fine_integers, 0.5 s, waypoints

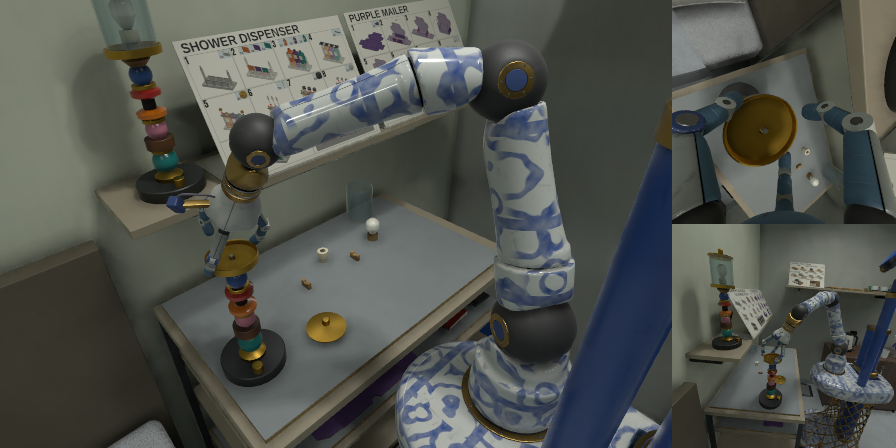R 514 246 310, 50 12 -85, 61 -75 25, 84, tips 0 -59 147, 27 16 144, -51 31 147. Base. Camera -98 485 734, 65 -54 -54, -66 -75 -5
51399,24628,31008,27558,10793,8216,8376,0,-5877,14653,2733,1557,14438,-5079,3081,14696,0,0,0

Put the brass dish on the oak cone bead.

51475,24628,30448,27577,10788,8191,6884,0,-3863,14552,2714,1539,14431,-3197,547,14388,9,-5,-2
